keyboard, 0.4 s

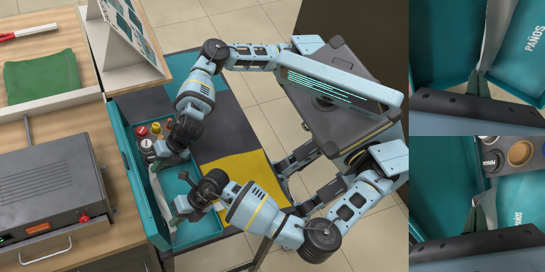R -108 1153 642, -52 83 -21, 77 56 31, 2. L -38 1152 459, -52 83 -21, 77 56 30, 2. Base. Camera 1278, 4 83 56, 100 -5 0

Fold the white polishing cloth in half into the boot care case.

R> d4 f4 w2 L> d4 f4 w3
